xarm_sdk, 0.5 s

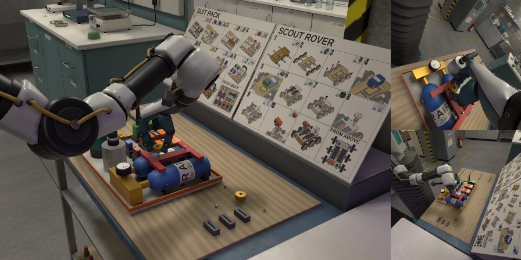R 476 -356 93, 4 2 -100, -1 100 2, 17, tips 15 29 124, 24 61 125, 6 60 125, -10 43 56, -22 42 51. Base. Camera -265 -833 535, 81 41 -42, 45 -89 0
arm.set_servo_cartesian([476.3, -355.7, 92.8, 179.1, 2.1, -179.7])
arm.set_gripper_position(148)
arm.move_thumb(15.1, 28.6, 123.7)
arm.move_index(24.1, 61.1, 125.5)
arm.move_middle(5.8, 59.6, 125.0)
arm.move_ring(-10.1, 43.1, 55.9)
arm.move_little(-21.8, 41.9, 51.0)
base.move(0.0, 0.0, 0.0)

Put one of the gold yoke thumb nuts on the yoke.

arm.set_servo_cartesian([476.5, -356.2, 82.3, 178.4, -0.2, -179.8])
arm.set_gripper_position(20)
arm.move_thumb(16.3, 44.1, 119.1)
arm.move_index(22.3, 52.3, 122.6)
arm.move_middle(5.5, 51.9, 122.2)
arm.move_ring(-10.3, 43.3, 55.8)
arm.move_little(-21.3, 41.5, 51.4)
base.move(-0.2, -0.1, 0.0)
